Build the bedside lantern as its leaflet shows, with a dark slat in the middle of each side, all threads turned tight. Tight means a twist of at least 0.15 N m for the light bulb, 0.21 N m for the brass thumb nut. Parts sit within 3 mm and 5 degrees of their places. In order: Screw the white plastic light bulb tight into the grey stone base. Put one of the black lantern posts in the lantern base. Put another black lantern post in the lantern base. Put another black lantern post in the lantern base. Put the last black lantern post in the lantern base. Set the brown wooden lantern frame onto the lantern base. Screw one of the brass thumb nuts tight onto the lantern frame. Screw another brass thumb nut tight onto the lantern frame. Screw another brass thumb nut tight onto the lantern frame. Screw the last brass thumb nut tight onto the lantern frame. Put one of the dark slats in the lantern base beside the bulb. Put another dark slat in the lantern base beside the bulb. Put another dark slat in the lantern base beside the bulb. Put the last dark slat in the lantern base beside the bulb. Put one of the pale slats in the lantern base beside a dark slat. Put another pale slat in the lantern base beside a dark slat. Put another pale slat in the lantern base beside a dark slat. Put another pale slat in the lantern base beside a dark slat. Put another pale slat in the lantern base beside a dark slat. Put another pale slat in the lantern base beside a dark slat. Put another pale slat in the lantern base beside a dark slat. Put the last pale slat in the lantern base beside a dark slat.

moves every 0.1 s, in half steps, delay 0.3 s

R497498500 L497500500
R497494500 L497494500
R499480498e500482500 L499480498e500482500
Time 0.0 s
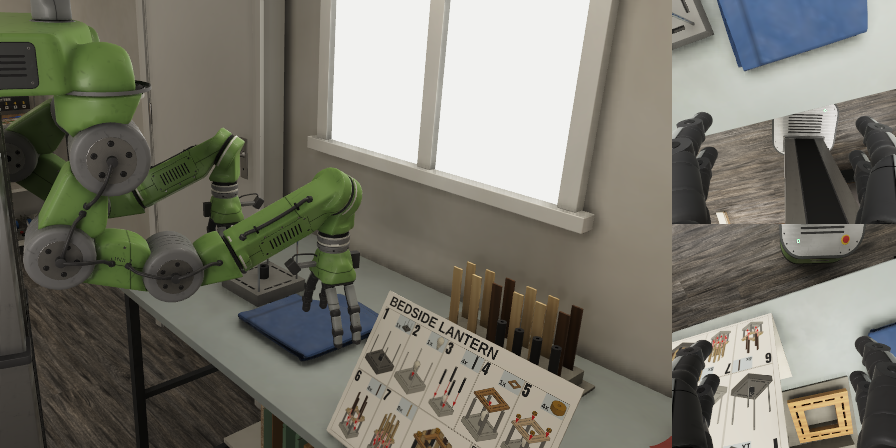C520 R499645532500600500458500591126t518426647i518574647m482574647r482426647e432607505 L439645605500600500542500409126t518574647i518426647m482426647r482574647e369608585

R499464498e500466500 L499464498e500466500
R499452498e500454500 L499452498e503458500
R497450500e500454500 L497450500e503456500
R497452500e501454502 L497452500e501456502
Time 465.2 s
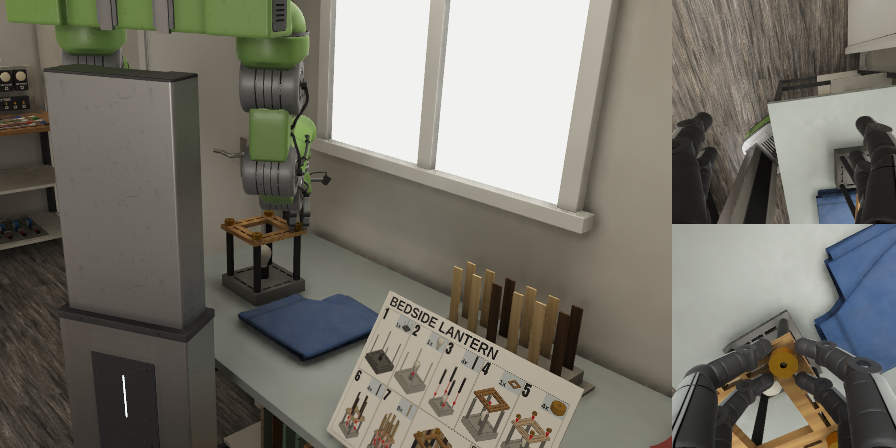C520 R475651682500600500530500405021t518482647i518518646m482518647r482482646e470604606 L348617710501600500585500553126t518574647i518426647m482426647r482574647e364582640

R500498497500392500500t500505500i500496500m500495500r500505500
R500498497500400500500t500505500i500496500m500495500
R502498496500436500500t500505500i500495500m500495500r500505500
R502500496501474502500t500505500i500495500m500495500r500505500
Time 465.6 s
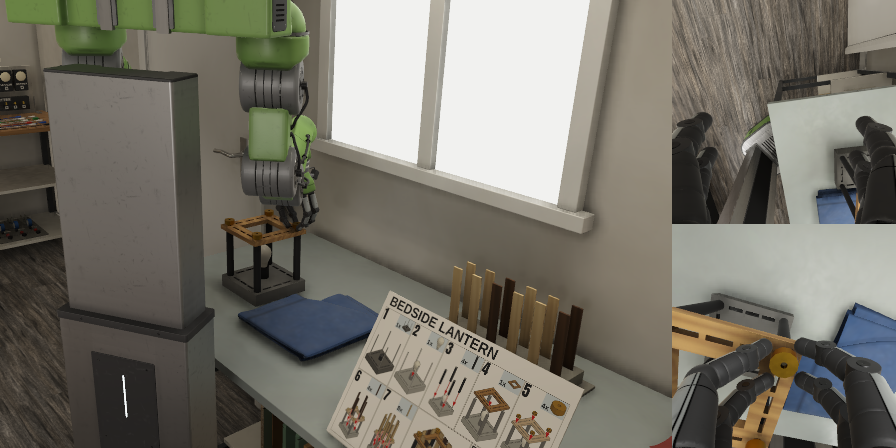C520 R475651682500600500590499456018t518483647i518517646m482517647r482483647e470601606 L348617710501600500585500553126t518574647i518426647m482426647r482574647e364582640

R502500499501492502500t500505500i500495500m500495500r500505500
R502498499500496500500t500500499i500495500m500495500r500505500
R502498499500496500500t500499500i500495500m500494500r500505500
R500498497500496500500i500500499r500505500
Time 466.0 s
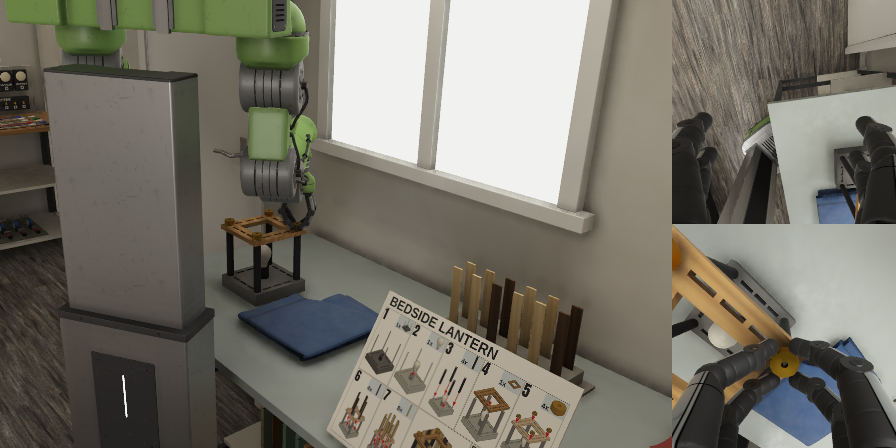C520 R475651682500600500600500495007t518489647i518512647m482511647r482489647e470599605 L348617710501600500585500553126t518574647i518426647m482426647r482574647e364582640

R502498496500496500500t500505499i500496498m500495498r500504498
R500500497500504500500t500508497i500491496m500491495r500508496
R500500497500544500500t500508497r500508495
R500498497500586500500t500507497i500491496m500492496r500509496
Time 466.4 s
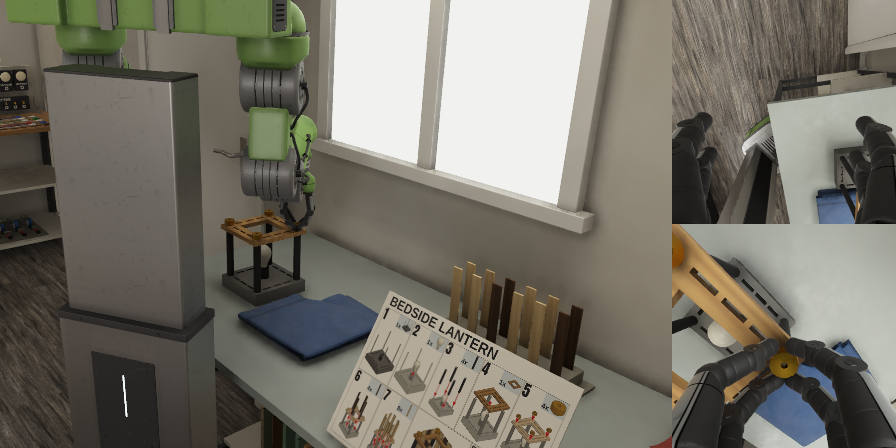C520 R475651682500600500600500498005t518488647i518509647m482507648r482493647e470599606 L349617710501600500585500553126t518574647i518426647m482426647r482574647e364582640

R500498497500606500500t500506498i500491496m500491496r500509496
R500498497500610500500i500490495m500491495r500508496
R500496497500610500500t500507498i500490496m500489495r500509496
R500496497502610499500t499506497
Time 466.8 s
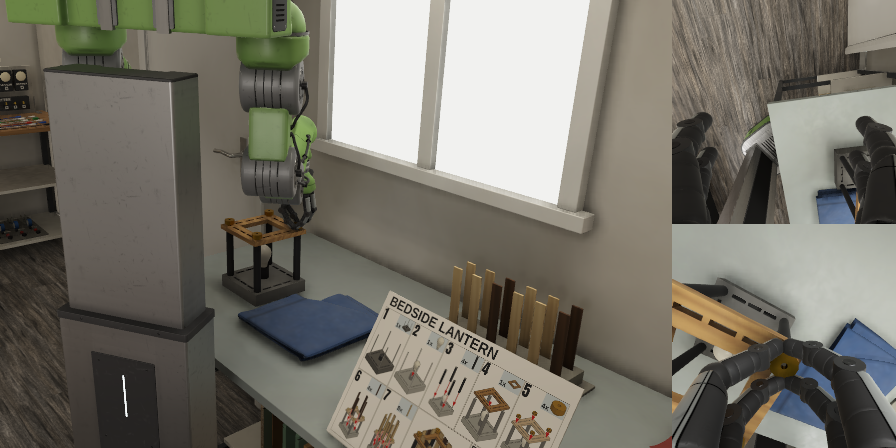C520 R475651682500600500590500457000t519494645i518506645m482504645r482496645e470600606 L349617710501600500585500553126t518574647i518426647m482426647r482574647e364582640

R500498497502610499500r500510496
R500498497500610500500t499507497i500490495m500489495
R500498497500610500500
R500498497500610500500r500510495
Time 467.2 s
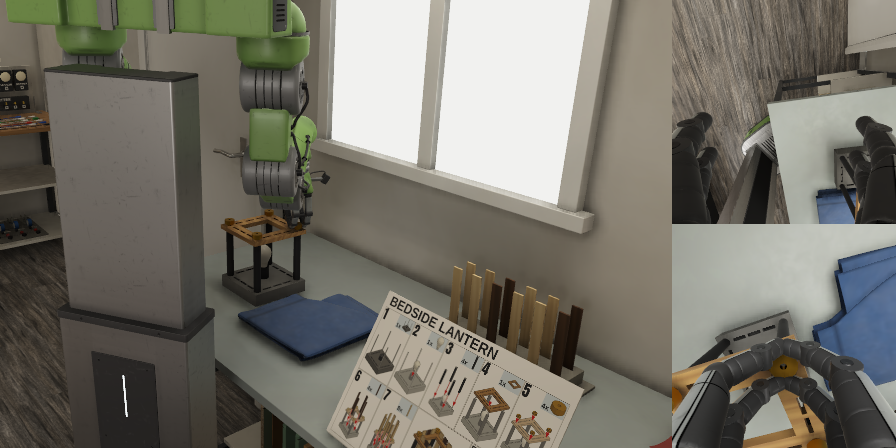C520 R476651682500600500520500402000t519495645i518504645m482503645r482497645e470604606 L349617710501600500585500553126t518574647i518426647m482426647r482574647e364582640

R500498497500610500500
R500498497500610500500
R502498496500610500500
R502498496500610500500
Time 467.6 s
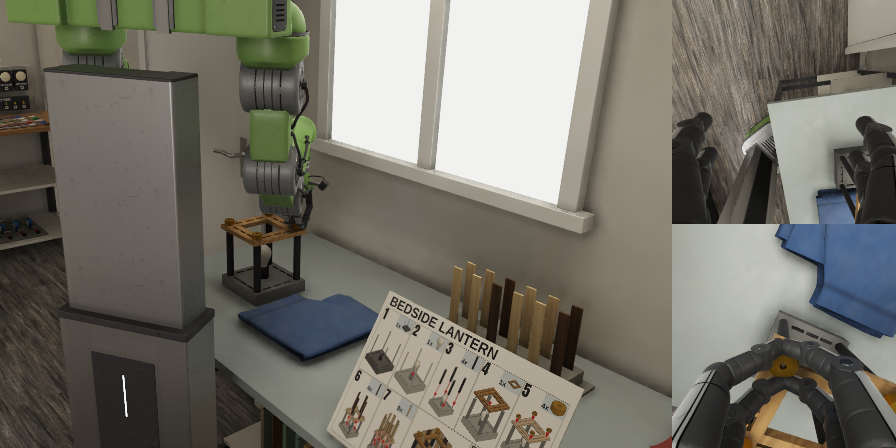C520 R475651682500600500441500419000t519495646i518503645m482503645r482497645e470607607 L348617710501600500585500553126t518574647i518426647m482426647r482574647e364582640

R502498496500608500500
R502498496500610500500
R502498496500610500500
R502498496500610500500
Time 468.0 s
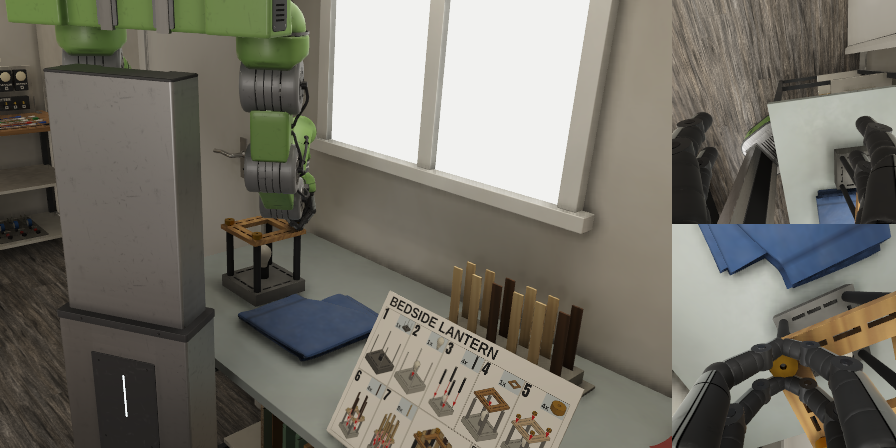C520 R475651682500600500401500488000t519496646i518503645m482503645r482497645e470610608 L348617710501600500585500553126t518574647i518426647m482426647r482574647e364582640

R502498496500610500500
R502498496501610502500
R500498494501610502500
R500498494500602500500
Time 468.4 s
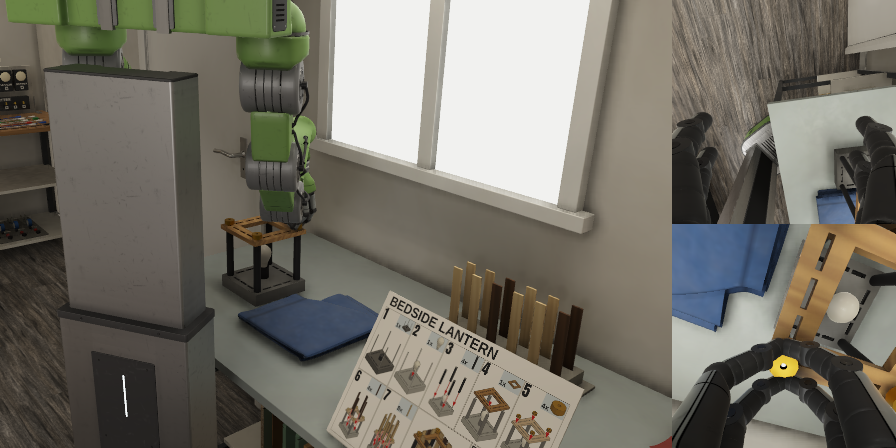C520 R476652682500600500418500557000t519496646i518503645m482504645r482497645e470612609 L348617710501600500585500553126t518574647i518426647m482426647r482574647e364582640

R500498497500564500500
R500498497500524500500m500485493
hold
hold
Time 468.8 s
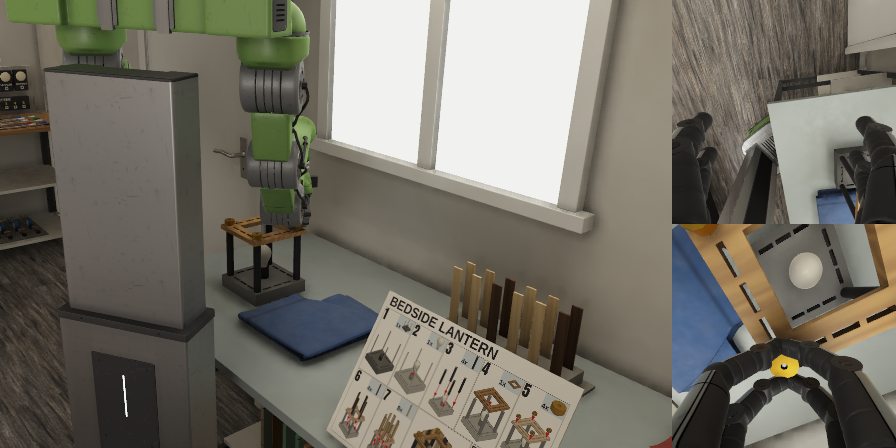C520 R476651682500600500479500598000t519494646i518503645m482507647r482499644e470614609 L349617710501600500585500553126t518574647i518426647m482426647r482574647e364582640

Ri500491496m500485493
Rt500503497i500498498m500492496r500500499
Rt500492499i500511501m500507499r500486502
Rt500484500i500521502m500516500r500477503
Rt500485501i500523503m500519501r500475503
Ri500521502r500478502
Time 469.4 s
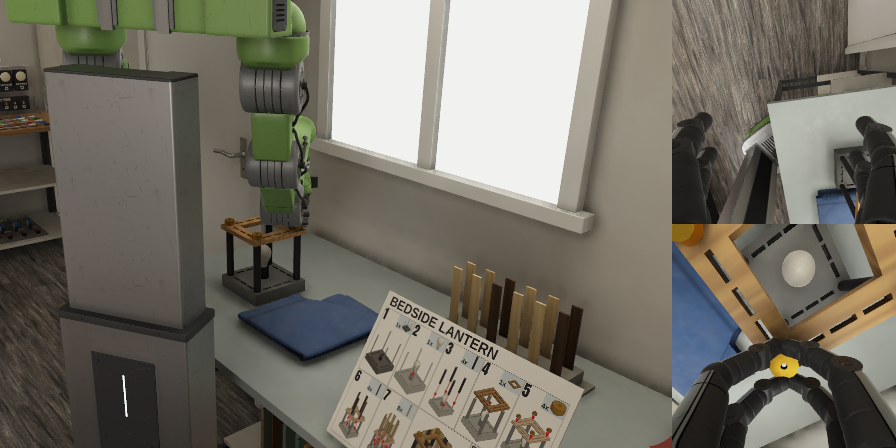C520 R476651682500600500484500599000t519492647i518503645m482508647r482499644e470614609 L349617710501600500585500553126t518574647i518426647m482426647r482574647e364582640

Ri500508500m500506500r500492500
Ri500501500r500499500
R503500497500494500500
R508500501500466500500r500502500
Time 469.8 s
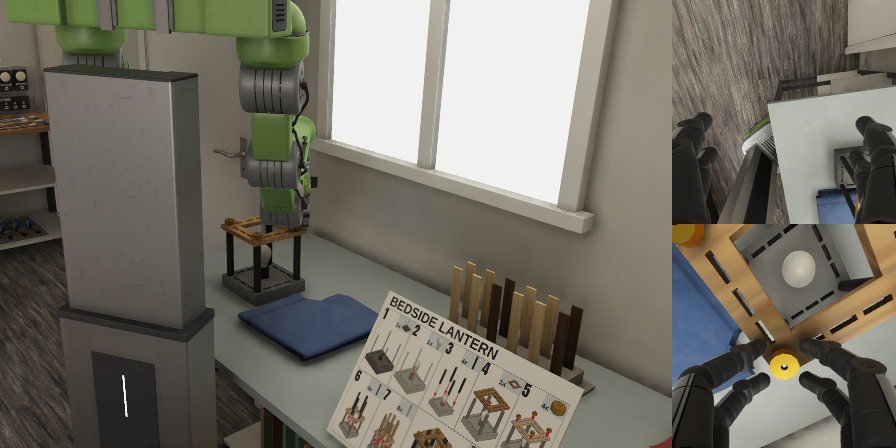C520 R475651682500600500484500599032t519476647i518524647m482524647r482476647e470614609 L348617710501600500585500553126t518574647i518426647m482426647r482574647e364582640

R514498504500436500500
R515498511500422500500
R513500515500420500500
R505498515500422500500
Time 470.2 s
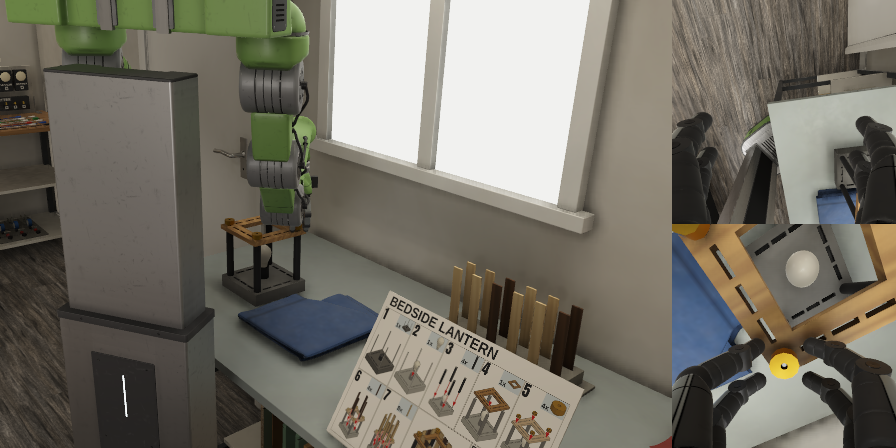C520 R476652683500600500473500596035t519475647i518526647m482525647r482474647e471614609 L348617710501600500585500553126t518574647i518426647m482426647r482574647e364582640

R497498508500426500500
R496498501500454500500
R497498497501484502500
hold
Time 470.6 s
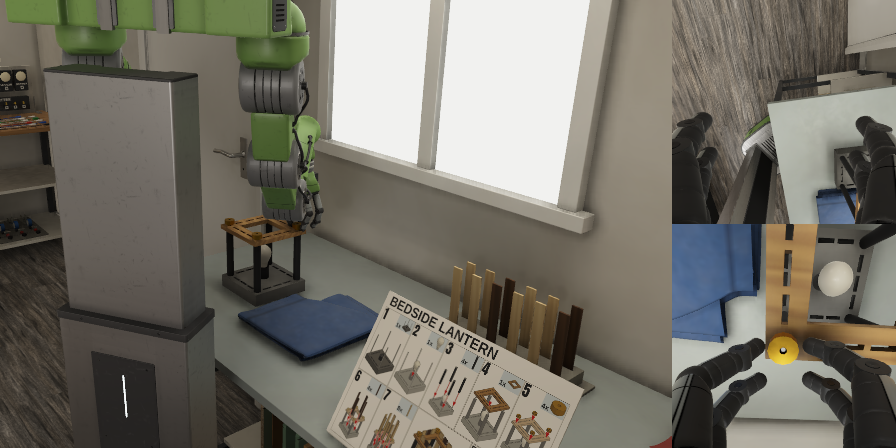C520 R478652686500600500424500565034t519475647i518525647m482525647r482475647e472611612 L348617710501600500585500553126t518574647i518426647m482426647r482574647e364582640

hold
Rt500504500i500497500m500497500r500503500
Rt500506500i500494500m500494500r500505500
Rt500506500r500505500
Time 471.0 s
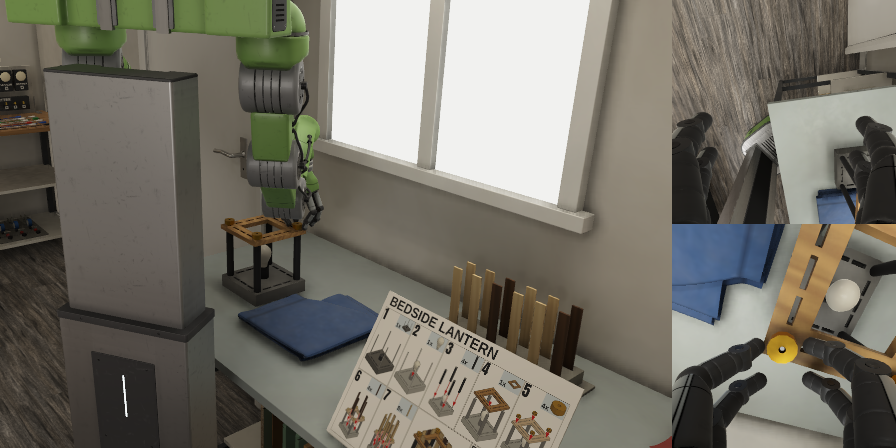C520 R477652686500600500412500548034t519475647i518525647m482525647r482475647e471611612 L348617710501600500585500553126t518574647i518426647m482426647r482574647e364582640

Rt500506500i500494500m500494500r500505500
Rt500501499i500494500m500494500r500505500
Ri500499500m500494500r500505500
Rm500494500r500505500
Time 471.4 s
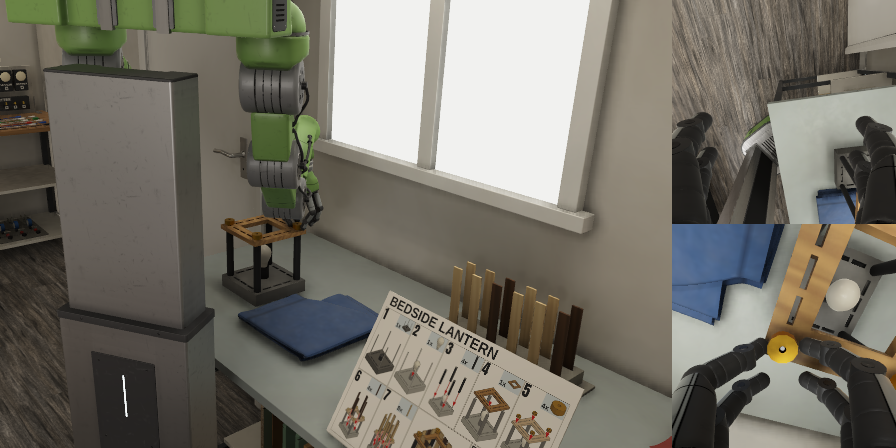C520 R478652686500600500412500548026t519480647i518521647m482521647r482478647e471611612 L348617710501600500585500553126t518574647i518426647m482426647r482574647e364582640

Rm500494500r500505500
Rm500494500r500505500
Rm500494500r500505500
Rm500494500r500505500
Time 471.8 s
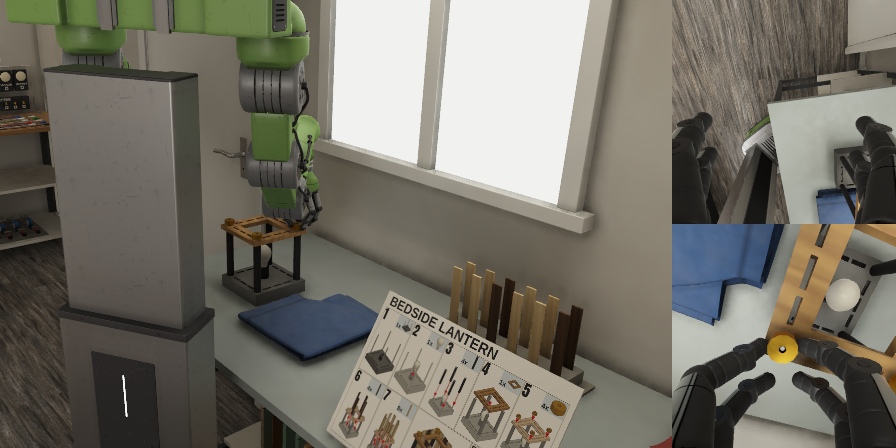C520 R477652686500600500412500548025t519479647i518520647m482514647r482484647e471611612 L348617710501600500585500553126t518574647i518426647m482426647r482574647e364582640

Rm500495500r500506500
Rr500506500
Rt500506498i500491497m500492496r500507497
Rt500516494i500476490m500478487r500521488
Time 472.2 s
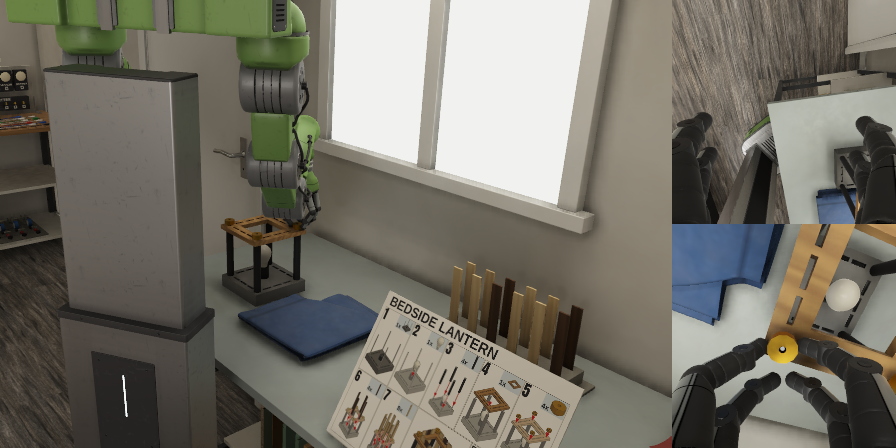C520 R477652686500600500412500548025t519479647i518520647m482508647r482490647e471611612 L348617710501600500585500553126t518574647i518426647m482426647r482574647e364582640

Rt500526488i500464481m500466476r500532477
Rt500528486i500461477m500464473r500535474
Rt499528486m500464474
Rr500534476
hold
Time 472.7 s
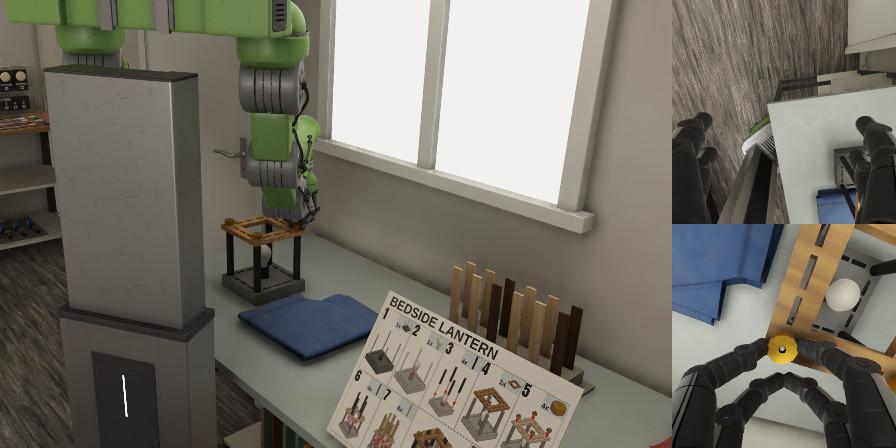C520 R477652686500600500412500548020t519481646i518517646m482504646r482495645e471611612 L348617710501600500585500553126t518574647i518426647m482426647r482574647e364582640

hold
R505496496500526500500
R508496493500552500500
R509496492500560500500
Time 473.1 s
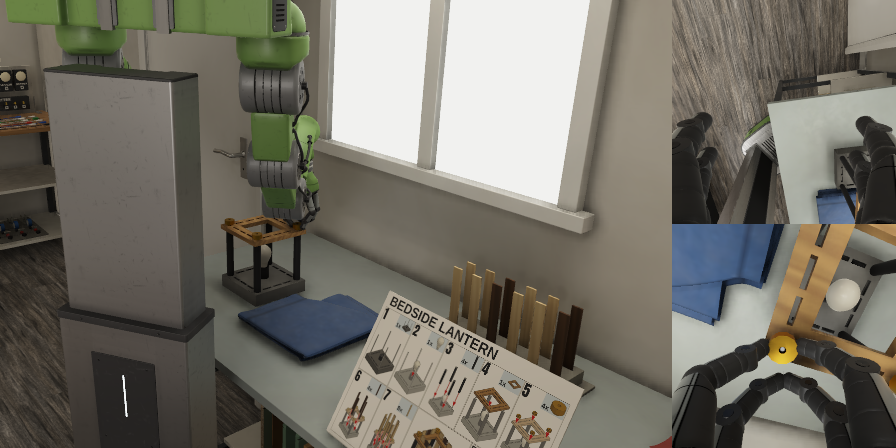C520 R477652686500600500413500549020t518482646i518517646m482504646r482495645e471611612 L348617710501600500585500553126t518574647i518426647m482426647r482574647e364582640

R508496491500558500500
R505496493500538500500
hold
hold
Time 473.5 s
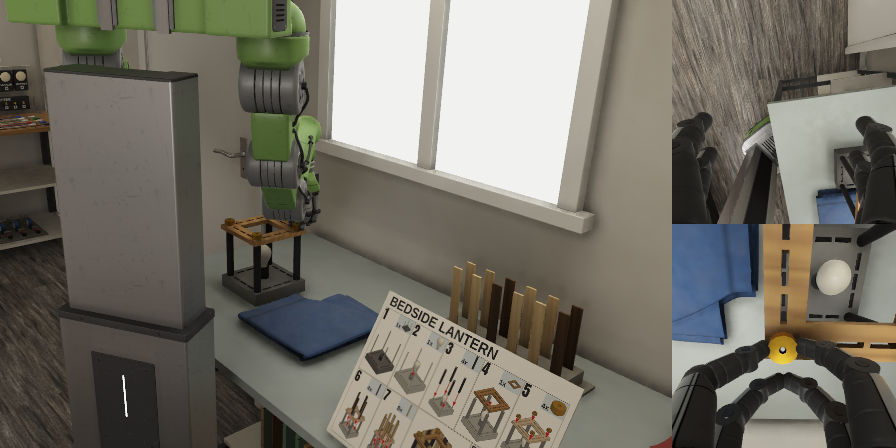C520 R479652685500600500435500576019t517482646i518517646m482504646r482495645e472612612 L348617710501600500585500553126t518574647i518426647m482426647r482574647e364582640

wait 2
R503496497t502527486i499462478
Ri499462478
Ri498462478
Ri498462478
Ri498462478
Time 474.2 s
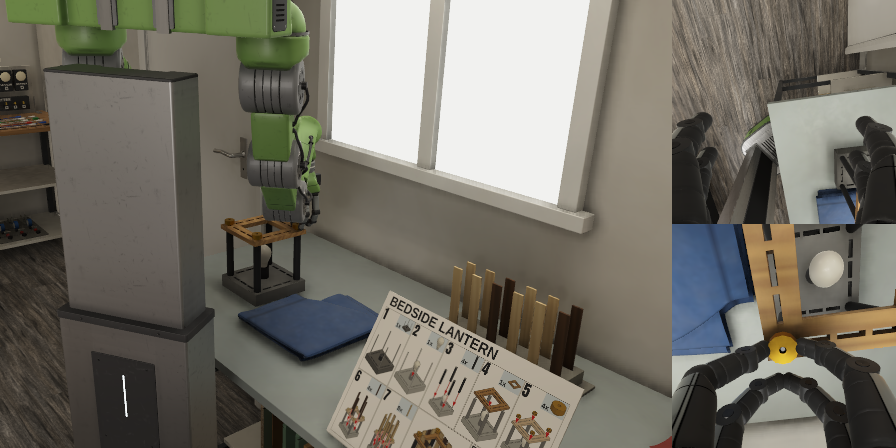C520 R479652685500600500443500582019t517482646i518517646m482504646r482495645e472612611 L348617710501600500585500553126t518574647i518426647m482426647r482574647e364582640

Ri498462478
R502496496500516500500i498462478
R503496492500542500500i498462478
R507496489500558500500i497462478
R505496488500564500500i497462478
R504496489500550500500i497462478
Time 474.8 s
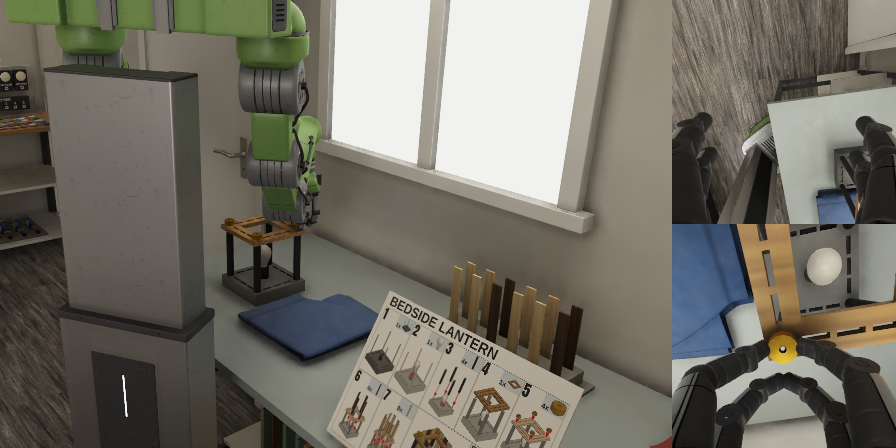C520 R479652684500600500455500589020t517482646i518517646m482504646r482495645e472613611 L348617710501600500585500553126t518574647i518426647m482426647r482574647e364582640

R502496493500524500500i497462478
Ri497461478
Ri497461478
Ri496461477
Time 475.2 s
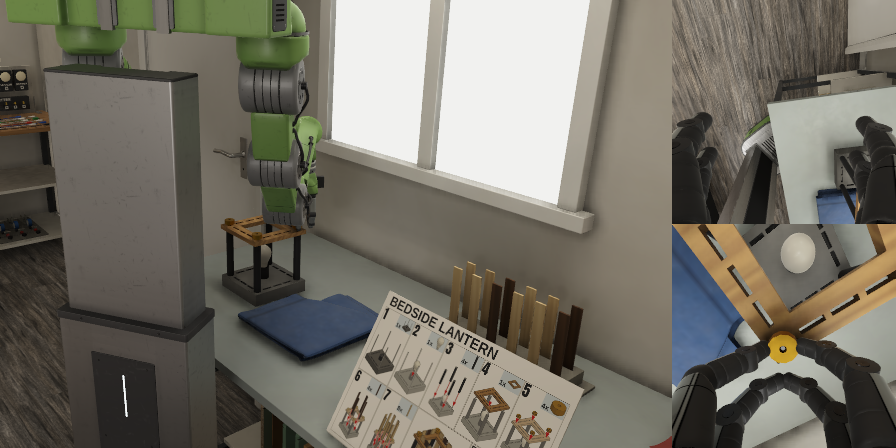C520 R480652683500600500486500599020t517482646i518517646m482504646r482495645e472614610 L348617710501600500585500553126t518574647i518426647m482426647r482574647e364582640

R502496496498512501500i496461477
R502496493498526501500i496461477
R501496492500536500500i496461477
R501498492501540502500t503527486i496461477
R501498492501532502500i496461477
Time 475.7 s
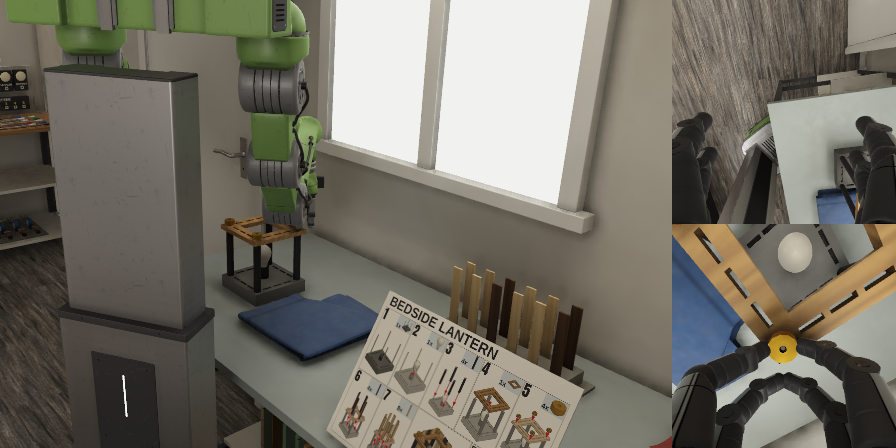C520 R480652683500600500491500600020t517482646i518518646m482504646r482495645e472614610 L348617710501600500585500553126t518574647i518426647m482426647r482574647e364582640

R500496494500518500500i495461477
Ri495461477
Ri495461477
Rt500526487i495461477
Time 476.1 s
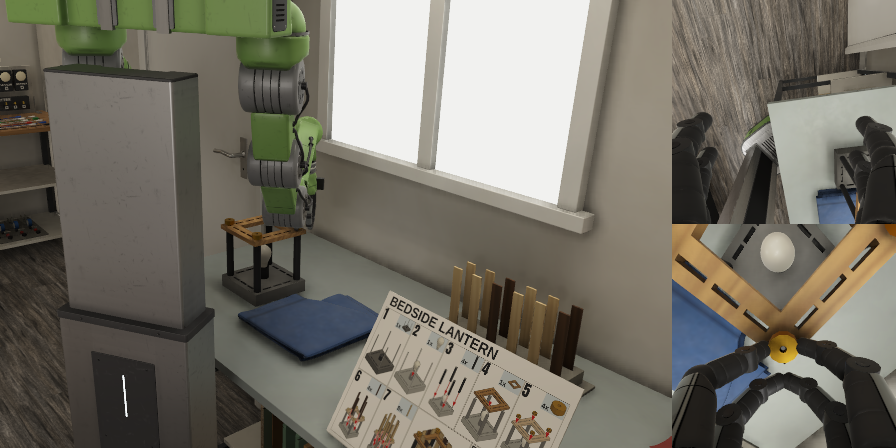C520 R480651682500600500514500599021t517481646i518518647m482504646r482495645e472615609 L348617710501600500585500553126t518574647i518426647m482426647r482574647e364582640

R506498495500510500500i495462477
R506498492500524500500i495462477
R505498490500534500500i495462477
R505498490500538500500i495462477
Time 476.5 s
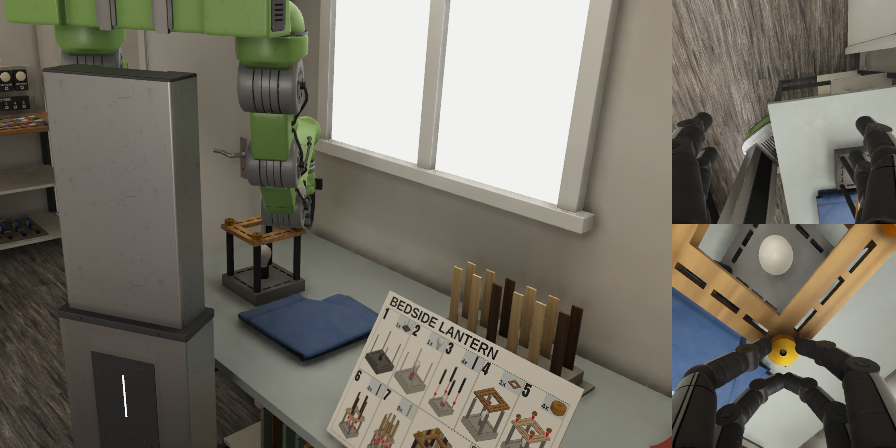C520 R479651682500600500517500598019t519483645i518517646m482504646r482495645e472615609 L348617710501600500585500553126t518574647i518426647m482426647r482574647e364582640

R508498491500530500500i495462477
R509498492i495462477
Ri495462477
Ri495462477
